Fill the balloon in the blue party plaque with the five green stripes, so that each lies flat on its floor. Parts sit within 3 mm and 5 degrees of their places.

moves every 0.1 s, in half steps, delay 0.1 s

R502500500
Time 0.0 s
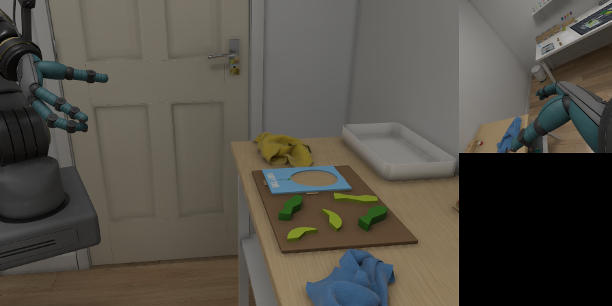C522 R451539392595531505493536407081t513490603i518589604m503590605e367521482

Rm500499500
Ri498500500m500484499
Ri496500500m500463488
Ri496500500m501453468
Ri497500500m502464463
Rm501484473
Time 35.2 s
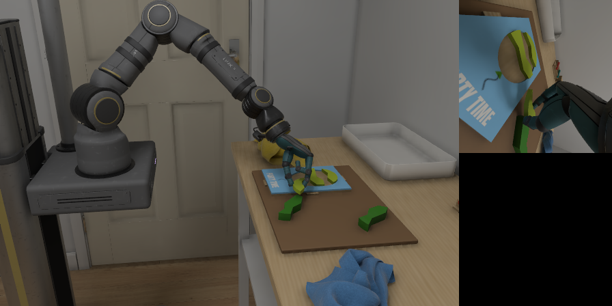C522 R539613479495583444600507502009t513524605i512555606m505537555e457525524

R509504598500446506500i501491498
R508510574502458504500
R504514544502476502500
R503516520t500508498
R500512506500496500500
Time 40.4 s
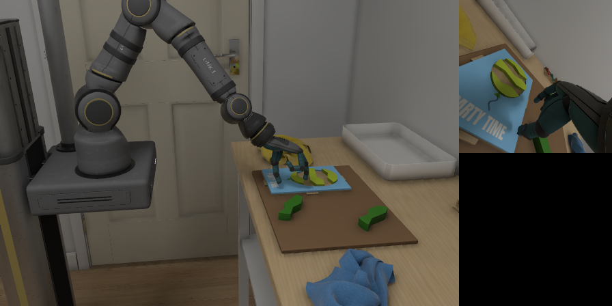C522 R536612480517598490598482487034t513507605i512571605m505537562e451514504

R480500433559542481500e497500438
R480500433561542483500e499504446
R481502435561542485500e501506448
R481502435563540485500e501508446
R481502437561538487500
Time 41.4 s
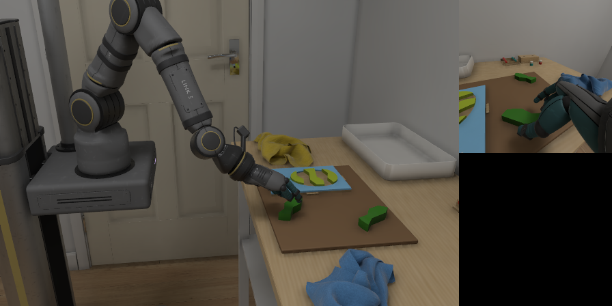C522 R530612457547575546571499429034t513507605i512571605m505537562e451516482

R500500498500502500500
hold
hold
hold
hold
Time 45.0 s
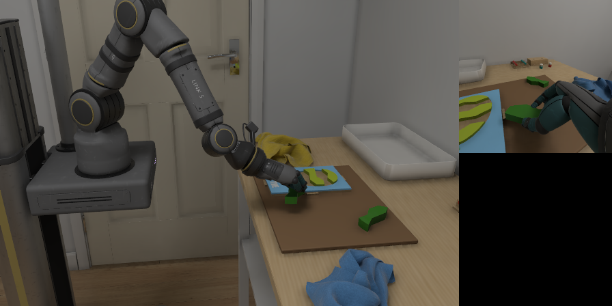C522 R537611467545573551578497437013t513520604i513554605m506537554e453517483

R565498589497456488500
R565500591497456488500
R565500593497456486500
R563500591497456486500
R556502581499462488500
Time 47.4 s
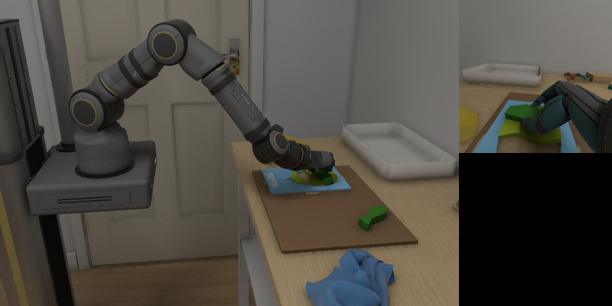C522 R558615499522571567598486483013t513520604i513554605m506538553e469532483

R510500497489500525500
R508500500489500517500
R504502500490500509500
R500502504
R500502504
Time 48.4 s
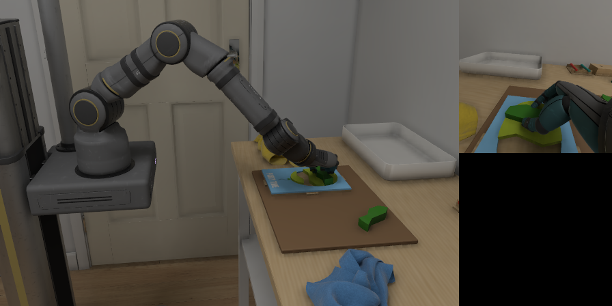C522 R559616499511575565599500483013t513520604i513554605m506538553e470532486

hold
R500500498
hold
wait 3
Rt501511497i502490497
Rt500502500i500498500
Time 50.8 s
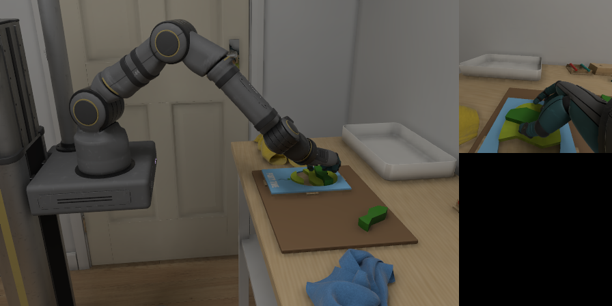C522 R559614499511574566598501483032t512509605i512570606m506536562e470532486

R515486437502532498500
R519494411502548498500
R522500391504558498500
R524502381504564498500
R526502378504566498500
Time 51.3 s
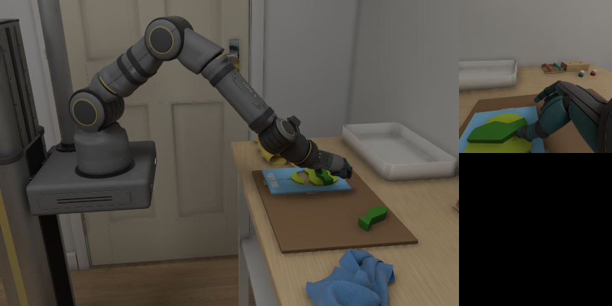C522 R563612482531572562589500455037t512505605i512573605m506536562e467530484

R528500378502566498500
R528500380502566498500
R528500386502562496500
R523500405502552496500
R518500427500540496500
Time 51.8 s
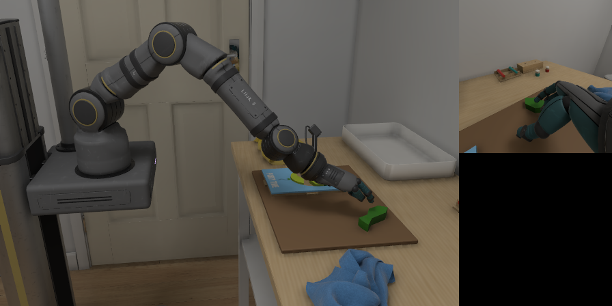C522 R570612454559570540555500417037t512505605i512573605m506536562e470534484

R512498455500526498500
hold
hold
hold
R502500500
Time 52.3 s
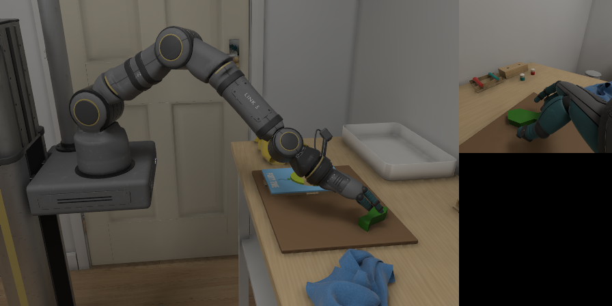C522 R572612448564570533546500411037t512505605i512573605m506536562e472535486

hold
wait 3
R510504503t500506500i500496500
R518510505
R524516509500498500500i500496500
R522522507t500504500i500495500
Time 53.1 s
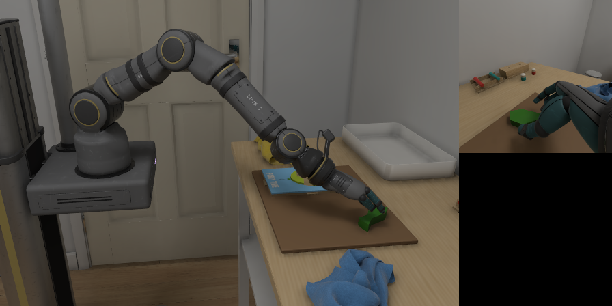C522 R574613449564570533546500411031t512510605i513570605m506536562e473537486

R516522505t500504500i500495500
R508522502i500495500
R504516502t500504500i500495500
R502512500t500504500i500495500
R500506500t500504500i500494500
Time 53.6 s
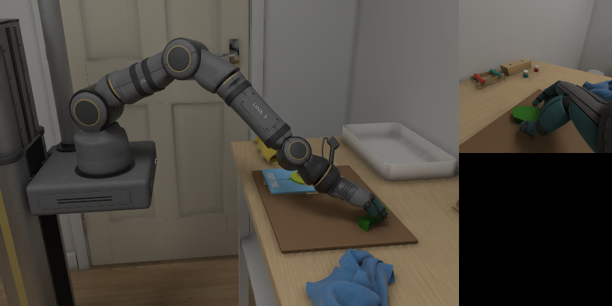C522 R576617450564570533546500411022t513515605i513563605m506536562e476541486

Rt500504500i500494500
Rt500504500i500494500
R500500500t500502499i500497499
Rt500509498i501491497m500500498
Rt501516496i502485495m500500497
Rt502518496i503483495
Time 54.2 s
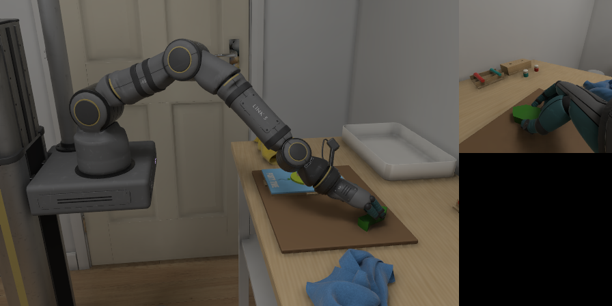C522 R576618450564570533546500411017t513517604i512557605m506536562e476542486

Rm500500497
R500486500t501518496m500500497
R500462500
R496448506500496502500m500500497
R491450516500490502500e471460481
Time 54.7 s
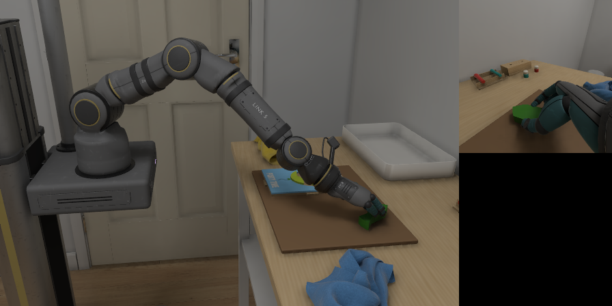C522 R577616450564570533546500411015t513519604i514557605m506537557e475541485

R478466533502480504500e466460472
R465482556504466504500i502483495m500500498
R454492577506456506500
R447494591506448508500
R445496597506446508500t503517495m500501499
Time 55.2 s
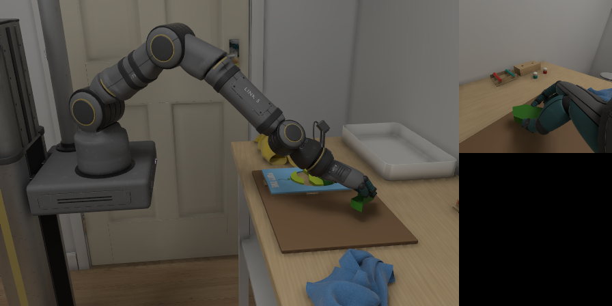C522 R571609458555570544560503420015t512519604i514557605m506537554e468532479

R443496599505444510500
R443500599505444510500
R441502599505444512500
R441504599505444512500
R443502599503446512500
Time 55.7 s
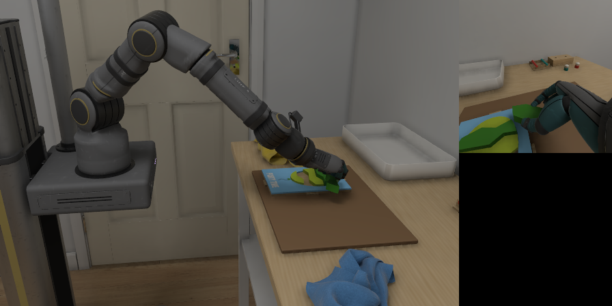C522 R559609480529572564586509450016t514519604i514557605m506538553e461527474

R451504589501452510500
R460510572500460508500
R472516548500472506500
R485520525
R495518510
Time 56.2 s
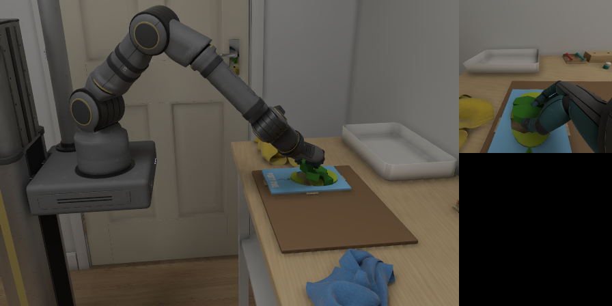C522 R548610498502572569597516481016t514519604i514557605m506538553e461525479

hold
hold
hold
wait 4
R500498500498500500500
R498498500496500500500
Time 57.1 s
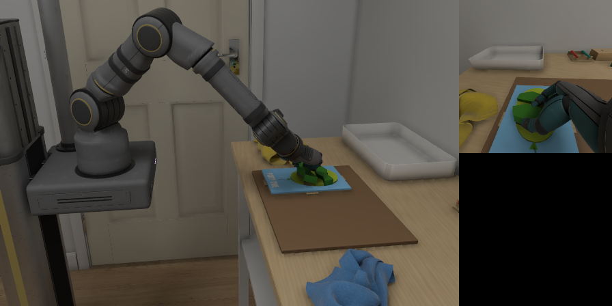C522 R547613499500572569597516483016t514519604i514557605m506538553e462526479

R498500500494502500500
R498506500
R500510500
R504510502
R508506502
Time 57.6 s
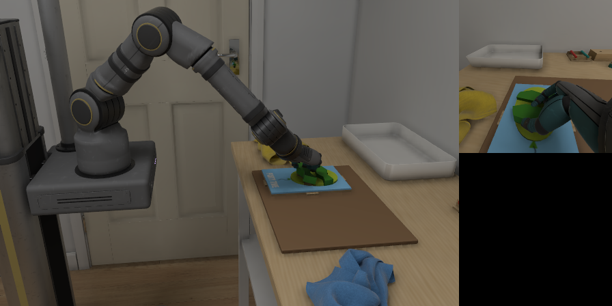C522 R547614499500574567597516482016t514519604i514557605m506538553e462526479

R504504502501498488500
R498504500503498476500
R492504496499500472500
R492502496495500474500
R494502498493500484500
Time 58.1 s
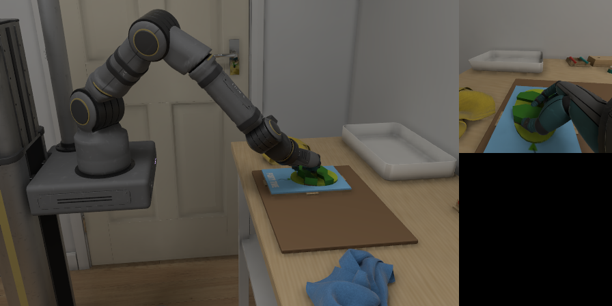C522 R547615499509573567598504483016t514519604i514557605m506538553e461527475

R496504500493500490500
R498504502
R500504504e500504492
R500504502502500500500
R500504500506500502500
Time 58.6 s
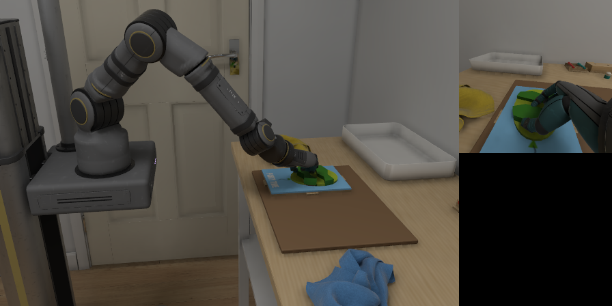C522 R547616499513575565598498483016t514519604i514557605m506538553e460527472

R500502498508500502500
R502502498508500502500
hold
hold
R500500498
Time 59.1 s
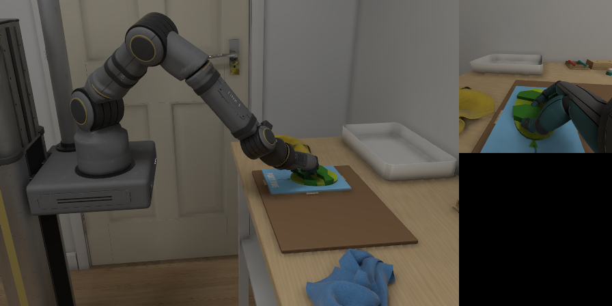C522 R547616499513572568598499482016t514519604i514557605m506538553e460529471

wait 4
Rt501509498i501490497
Rt500501500i500499500
Rt500499500i500501500
Rt500499500i500502500
Rt500498500i500502500
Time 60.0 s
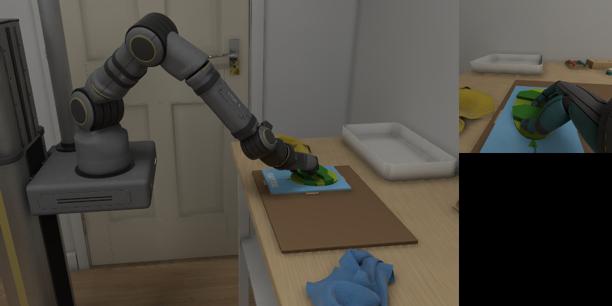C522 R547616499513572568598499482018t514517604i514559606m506538553e460529470

Rt500498500i500502500
Rt500497500i500503500
Rt500498500i500504500m500499503
Rm500499506
Rt499500500i499502500m500499506
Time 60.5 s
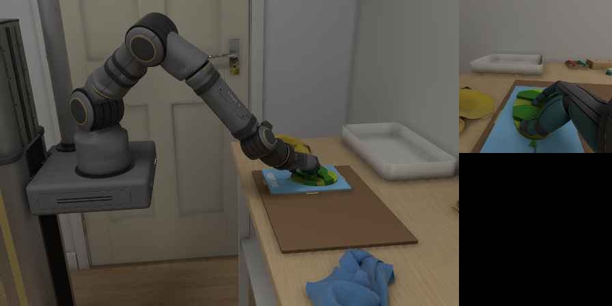C522 R547616499513572568598499482023t514514604i513563606m506537555e460529470

Rm500500505
Rm499500504
hold
hold
R500478500
R498456498
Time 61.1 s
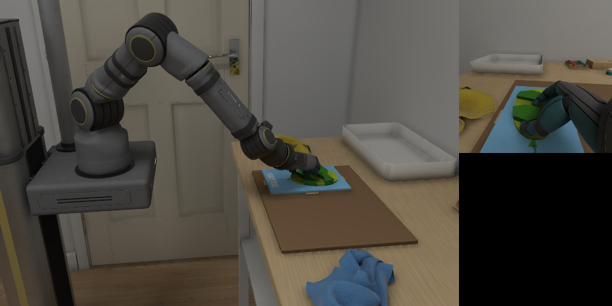C522 R547616499513572568598499482023t513514604i513564606m505536562e460529470

R489428491
R477414479
R462404464
R450404455
R443414449
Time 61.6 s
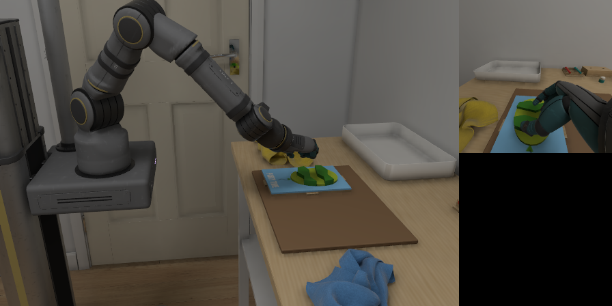C522 R543602496513572568598499482023t513514604i513565606m505536562e453520476

R445426451
R456446460
R468464472
R483482485
R494492492
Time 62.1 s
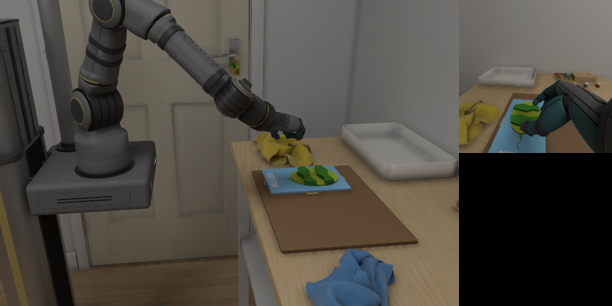C522 R533587487513572568598499482023t513514604i513565606m505536562e441512481

hold
hold
hold
hold
hold
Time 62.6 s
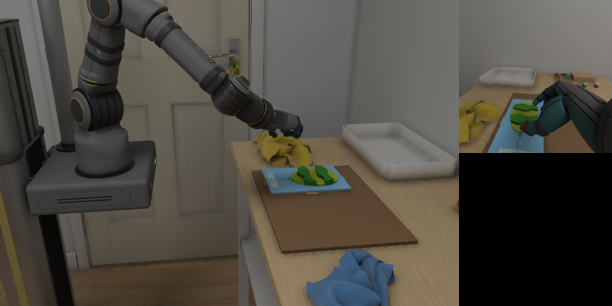C522 R532586486513572568598499483023t513514604i513565606m505536562e440511482

hold
hold
hold
hold
hold
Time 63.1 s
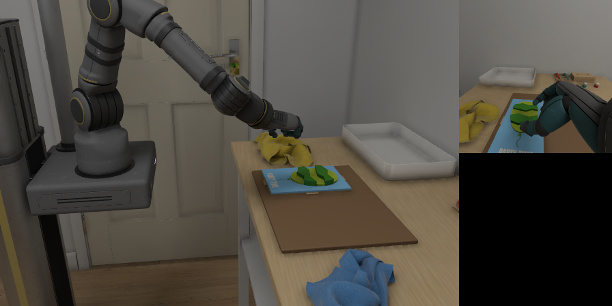C522 R532586486513572568598499483023t513514604i513565606m505536562e440511482

done
